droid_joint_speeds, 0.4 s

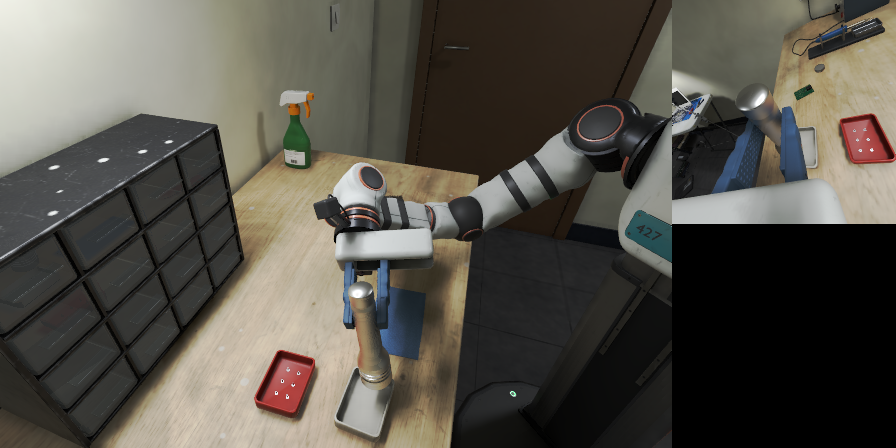R joints 37 22 75 -99 77 -50, 571 -103 162, 47 82 -33, 82 -54 -17, 29. Torso joints 746. Camera 721 165 534, -34 -73 -59, -90 43 0

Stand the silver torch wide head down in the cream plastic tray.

[0.10, -0.19, -0.18, -0.23, 0.12, -0.50, 1.00, 0.000]
